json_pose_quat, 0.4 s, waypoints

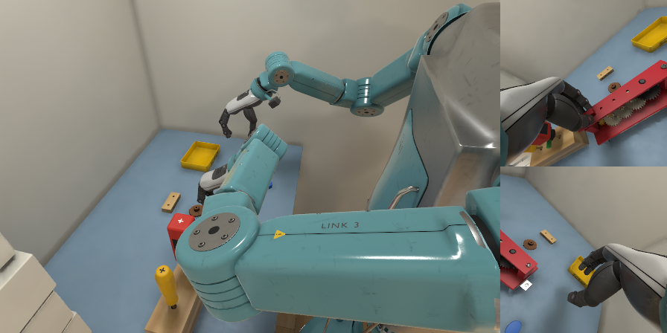R 500 -283 174, 0 0 -100, 99 12 0, 50, tips 15 14 125, 24 79 126, 6 79 126. L 464 -30 133, -1 -3 -100, -99 -15 2, 7, tips 15 -36 124, 24 -57 125, 6 -59 124. Base. Camera 254 418 657, 22 -74 -63, -96 -29 0
{"right": {"position": [0.500, -0.283, 0.174], "rotation": [0.002, -0.664, -0.748, -0.001], "gripper": 0.050, "thumb": [0.015, 0.014, 0.125], "index": [0.024, 0.079, 0.126], "middle": [0.006, 0.079, 0.126]}, "left": {"position": [0.464, -0.030, 0.133], "rotation": [0.015, 0.758, -0.652, 0.005], "gripper": 0.007, "thumb": [0.015, -0.036, 0.124], "index": [0.024, -0.057, 0.125], "middle": [0.006, -0.059, 0.124]}, "base": [0.000, 0.000, 0.000]}

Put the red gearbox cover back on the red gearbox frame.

{"right": {"position": [0.499, -0.283, 0.174], "index": [0.024, 0.079, 0.125]}, "left": {"position": [0.464, -0.031, 0.129], "gripper": 0.000, "thumb": [0.018, -0.050, 0.120], "index": [0.022, -0.047, 0.121], "middle": [0.006, -0.055, 0.123]}, "base": [0.000, 0.000, -0.001]}
